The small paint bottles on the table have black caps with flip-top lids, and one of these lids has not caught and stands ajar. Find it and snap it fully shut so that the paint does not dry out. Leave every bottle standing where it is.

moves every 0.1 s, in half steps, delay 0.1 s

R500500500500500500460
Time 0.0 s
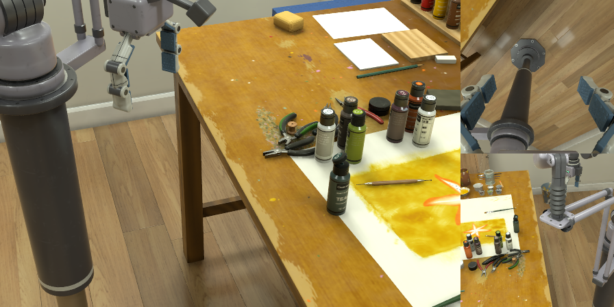C536 R472609441500600500454500411106

R514502502500500500460
R538506506500498500460
R564510512500496500460
R586514516500494500460
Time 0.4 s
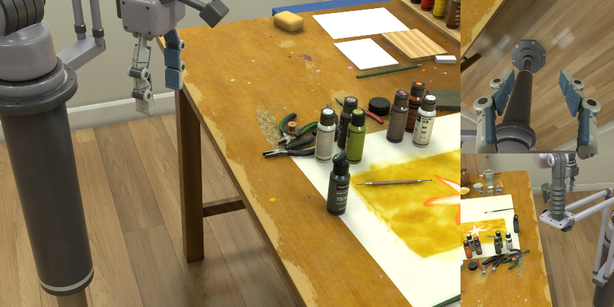C536 R478610442500600500455500411059

R598516518500494500460
R598518518500494500470
R598520518500494498500
R598520518500494498500
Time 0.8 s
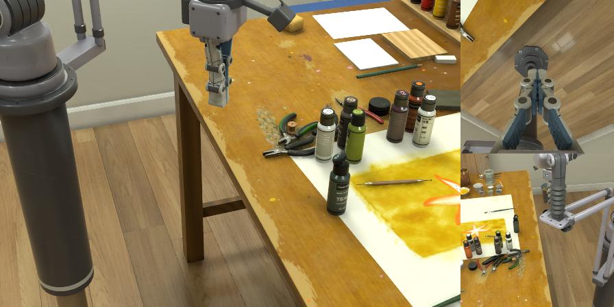C536 R499614446499600500459499409000

R598522516500494498500
R596526516502494498500
R596528518502494500500
R594532518500494500500
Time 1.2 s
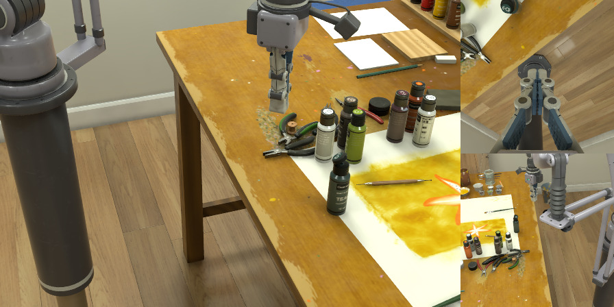C536 R518618449500600500462500407000

R590536516500494498500
R584540514500494498500
R566538512500494498500
R548534508
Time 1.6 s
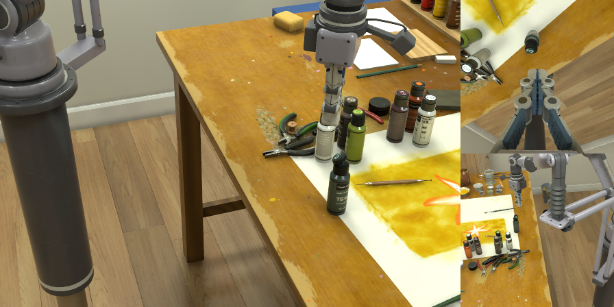C536 R538626453500600500467500406000

R526524504500498500500
R510510502
hold
hold
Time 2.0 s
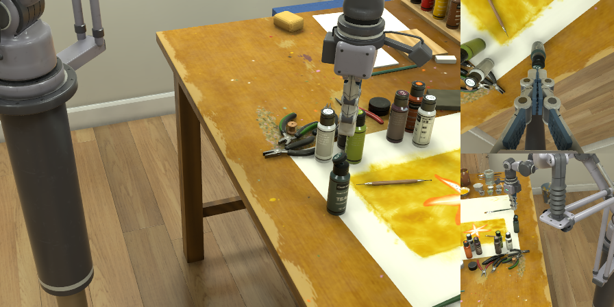C536 R545631454499600500469500405000

hold
hold
R496518498
R494536498
R496542498
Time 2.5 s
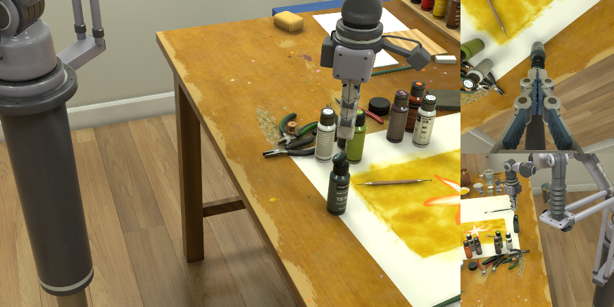C536 R544634454500600500469500405000

R498540500
R502532498
R506522498
R506516498
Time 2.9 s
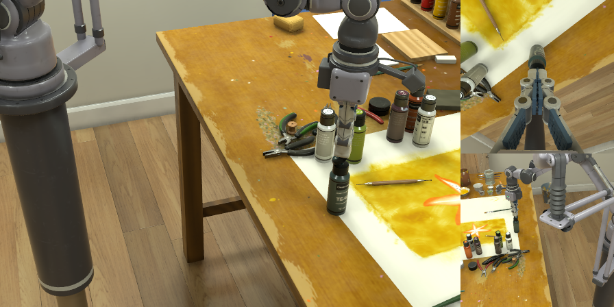C536 R544642453500600500469500405000

R504514500
R502514500
R500514500
hold
